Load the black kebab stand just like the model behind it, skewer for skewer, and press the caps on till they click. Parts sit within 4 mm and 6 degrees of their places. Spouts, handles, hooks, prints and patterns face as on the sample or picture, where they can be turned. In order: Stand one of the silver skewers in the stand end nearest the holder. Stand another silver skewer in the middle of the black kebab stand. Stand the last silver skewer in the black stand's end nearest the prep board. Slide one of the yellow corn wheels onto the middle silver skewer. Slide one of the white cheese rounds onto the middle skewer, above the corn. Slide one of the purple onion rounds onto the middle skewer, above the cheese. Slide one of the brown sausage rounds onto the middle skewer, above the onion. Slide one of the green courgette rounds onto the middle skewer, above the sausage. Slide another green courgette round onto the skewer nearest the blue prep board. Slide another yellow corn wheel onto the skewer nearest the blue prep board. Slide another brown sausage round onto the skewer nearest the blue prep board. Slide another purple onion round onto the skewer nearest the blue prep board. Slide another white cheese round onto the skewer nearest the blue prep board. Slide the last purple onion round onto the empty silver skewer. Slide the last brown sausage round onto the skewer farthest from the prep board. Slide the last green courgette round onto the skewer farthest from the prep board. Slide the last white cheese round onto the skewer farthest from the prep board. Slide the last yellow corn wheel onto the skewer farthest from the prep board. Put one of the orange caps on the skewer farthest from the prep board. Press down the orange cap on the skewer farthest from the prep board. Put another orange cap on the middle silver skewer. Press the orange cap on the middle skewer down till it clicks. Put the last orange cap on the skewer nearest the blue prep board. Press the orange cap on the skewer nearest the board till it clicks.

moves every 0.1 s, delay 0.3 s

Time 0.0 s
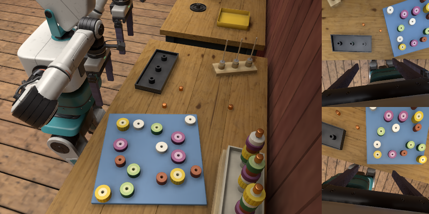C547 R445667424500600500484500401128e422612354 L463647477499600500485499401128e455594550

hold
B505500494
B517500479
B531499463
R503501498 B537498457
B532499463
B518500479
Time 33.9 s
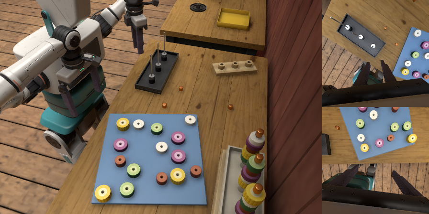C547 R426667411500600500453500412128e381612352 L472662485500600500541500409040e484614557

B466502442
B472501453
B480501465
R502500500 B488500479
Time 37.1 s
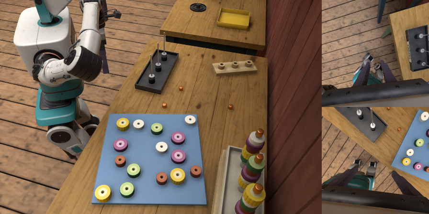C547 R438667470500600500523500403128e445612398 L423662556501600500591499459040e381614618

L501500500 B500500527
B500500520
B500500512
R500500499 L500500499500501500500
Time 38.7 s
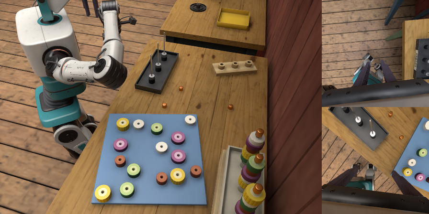C547 R453677472499600500523501403128e458625399 L409662566501600500597499477040e359614619

R509525460499512499500
R500520458499512499500
R493515457499513500500
R491510455500515500500
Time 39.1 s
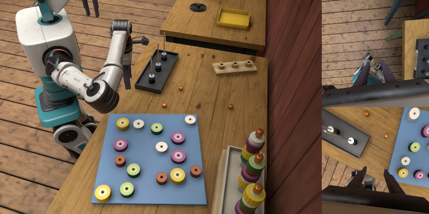C547 R463689458500600501500501400065e451638386 L409662566501600500597499477040e359614619

R491508455500516500500
R491508459499517500500
R492509465499516500500
R494512472499510500500
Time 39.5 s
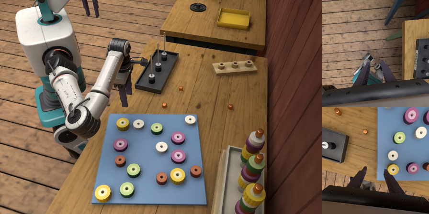C547 R462695442500600500483500401065e435654373 L409661566501600500597499477040e359614619

R496515478499504500500e471508495
R498513487e479500496
R499509496e490497498
R500506500e497495500
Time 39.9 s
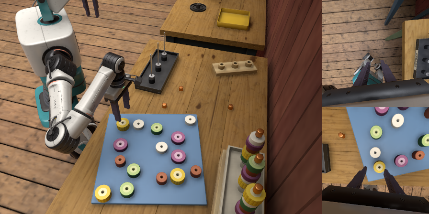C547 R458700424500600501460501408065e418665368 L409661566501600500597499477040e359614619

R501503500e499495500
R501501500
hold
hold
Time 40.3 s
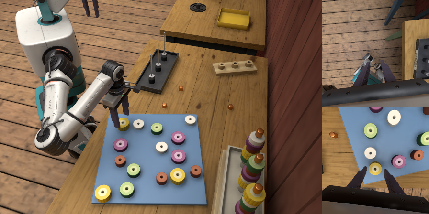C547 R457705420500600500459500409065e412665367 L409661566501600500597499477040e359614619

R500509501e494496498
R500518501e491492498
R500520500e490491498
R500517500e491491498
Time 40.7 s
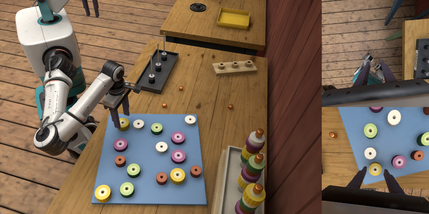C547 R457705420500600500459500409065e411664367 L409662566501600500597499477040e359614619

R500510500
hold
R500500500
R500500500500500500494
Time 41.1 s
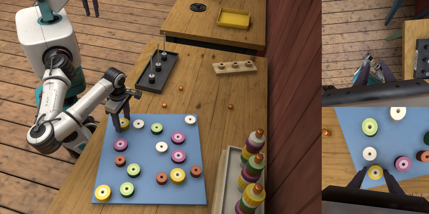C547 R457713420500600500459500409065e408660366 L409661566501600500597499477040e359613619

hold
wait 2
R500501500500500500494
hold
R500501500500500500494
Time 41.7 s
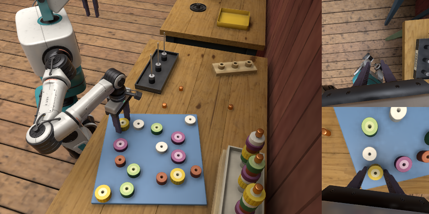C547 R457714420500600500459500409059e407660366 L409662566501600500597499477040e359614619

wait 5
R500500500
hold
R500497500
R500487501
R501476503e511494501
R506469515500503500500e527487502
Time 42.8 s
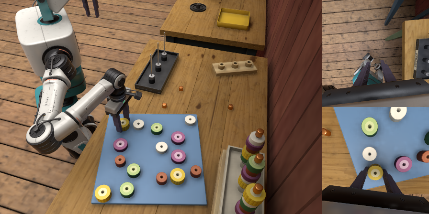C547 R457714420500600500459500409054e407660366 L409662566501600500597499477040e359614619

R511467529500507500500e548486508
R516473541500509501500
R518480547500511501500
R518482549501511500500
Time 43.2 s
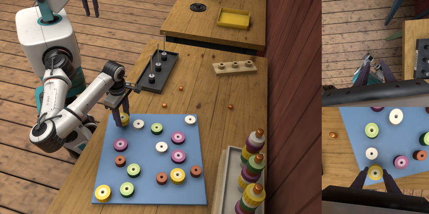C547 R458704423501600500457500410054e413657367 L409661566501600500597499477040e359614619

R518479549501511499500
R517474547501511500500e548479537
R517471545500511500500e542477539
R516468542500510499500
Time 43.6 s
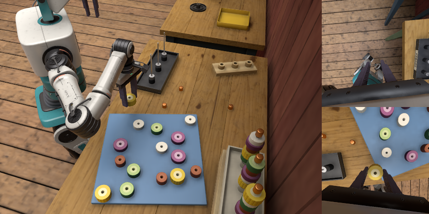C547 R466694442500600499444499417054e441650376 L409662566501600500597499477040e359614619

R515467542501509499500e528475540
R516467543501509500500e520468539
R517470544501510500500e512460539
R517475546500511499500e506458540
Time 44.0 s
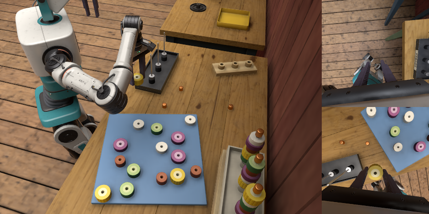C547 R473682462500600499431499427054e460641394 L409661566501600500597499477040e359613619

R518479548500511499500e506467544
R520485549501511499500e507478547
R520490551501512499500
R520493551501513499500
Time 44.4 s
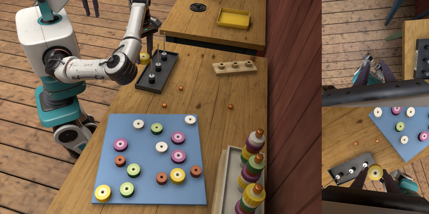C547 R481669481499600499421499439054e467625412 L409661566501600500597499477040e359613619

R519495550501513499500
R516501542501510499500
R513507532500506499500
R508510518501503499500
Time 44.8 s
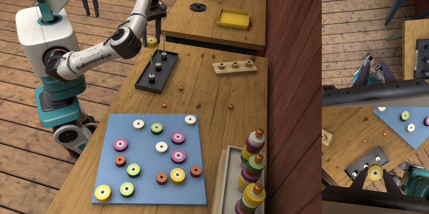C547 R489663503499600499411499455054e470617435 L409661566501600500597499477040e359614619

R503511507501501500500
R501508501
R501504500
hold
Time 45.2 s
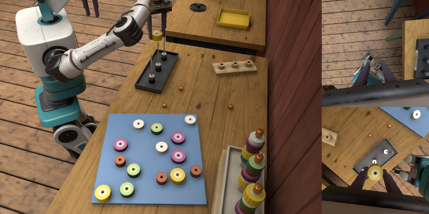C547 R494665518500600499406500465054e470617450 L409662566501600500597499477040e359614619

hold
hold
R501508499
R502517499
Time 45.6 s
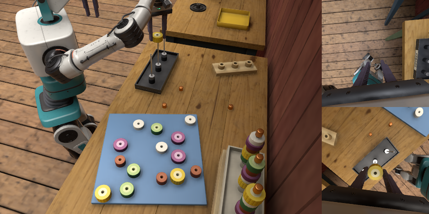C547 R495667518500600500406500465054e470618450 L409662566501600500597499477040e359614619

R501523499
R500526500
R500534499
R501542500
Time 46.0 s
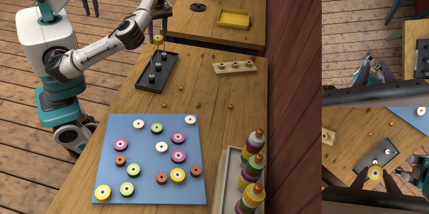C547 R495672518500600500406500465054e471620449 L409662566501600500597499477040e359614619

R501545500e506515496
R500545499
R499544499
R500542499
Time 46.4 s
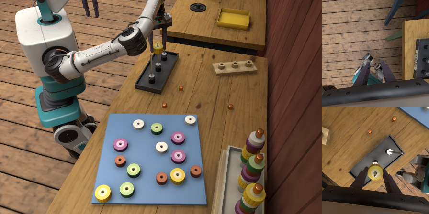C547 R495685518500600500406500465054e474625446 L409662566501600500597499477040e359614619

R500535500
R500526500
R500515499
R500509499
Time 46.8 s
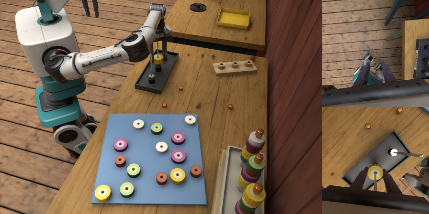C547 R495701518500600500406500465054e476631445 L409662566501600500597499477040e359614619

hold
hold
R500505500499500500510
R500502500499500500512
R500501499
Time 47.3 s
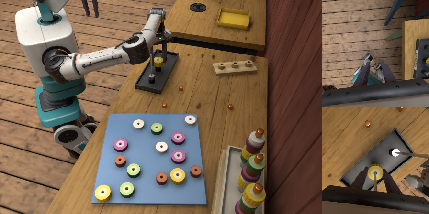C547 R495703518500600500406501465054e477633445 L409661566501600500597499477040e359614619

hold
hold
R500498500
R500489501
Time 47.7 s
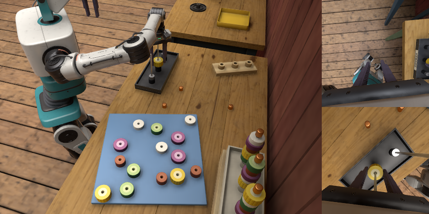C547 R495704518500600500406500465066e476633445 L409662566501600500597499477040e359614619

R500477501
R500463500
R500452500
R500447500
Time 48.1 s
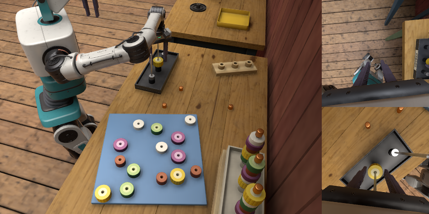C547 R495701518500600500406500465066e476633445 L409661566501600500597499477040e359614619

R500448497500500500494e490476504
R500456484
R501466470500499500500
R502482456
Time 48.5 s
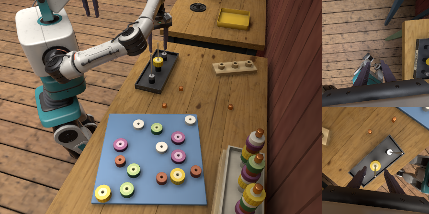C547 R495680518500600500406500465066e474625447 L409661566501600500597499477040e359614619

R502495449500499501500
R502501446
R501502446499499501500
R501504446499499500500e489509455
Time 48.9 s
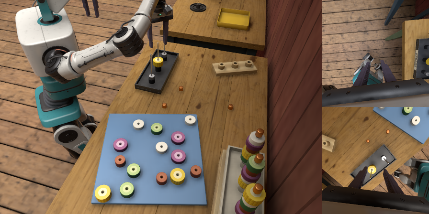C547 R496668503501600500407501464060e471619437 L409661566501600500597499477040e359614619

R502508447e487511456
R502512448499499500500
R502515448
R502516448499499501500
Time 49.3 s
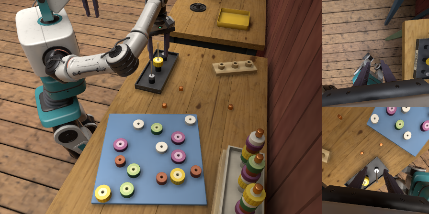C547 R496669479501600501407501462060e468623416 L409662566501600500597499477040e359614619

R502517449500499501500
R501518449500499500500
R501518449499499500500
R502517450499499500500
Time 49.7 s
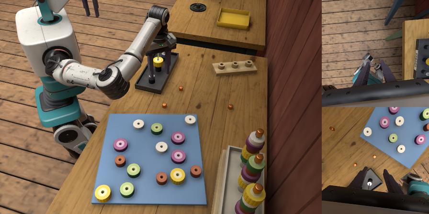C547 R497675457500600500408500461060e461632398 L409662566501600500597499477040e359614619

R502517450499499500500
R502518449499499500500
R502518449
R502518449500499500500
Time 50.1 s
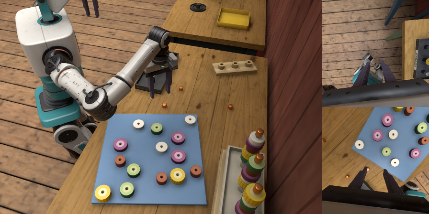C547 R498683434500600501409500459060e451642384 L409661566501600500597499477040e359614619

R501518449
R501519449499499500500
R502520452499498500500
R502521462e486512495
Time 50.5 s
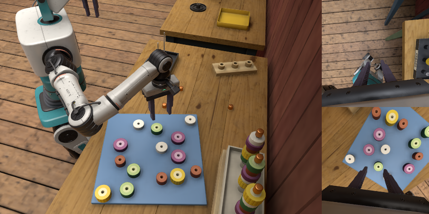C547 R498691412500600501409501458060e440650376 L409661566501600500597499477040e359614619

R501521473
R501516486
R500511495
R500507499
